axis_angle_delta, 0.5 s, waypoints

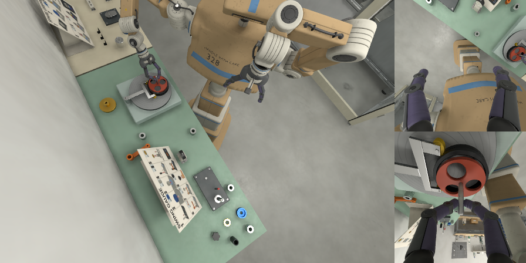R 166 -365 168, 21 49 -85, -91 41 1, 6, tips 0 -10 146, 0 13 146. L 261 111 532, 0 0 -100, 0 -100 0, 126, tips 0 75 146, 0 -74 147. Base. Camera 685 36 1144, -31 -4 -95, -40 91 10

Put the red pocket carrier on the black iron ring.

right position: 0.0 0.0 -2.7; rotation: 0.17 0.05 0.98 0.3; gripper: 0.0; thumb: 0.0 1.2 -0.5; index: 0.0 -1.9 -0.8
left position: 0.0 0.0 0.0
base: 0.0 0.0 0.0
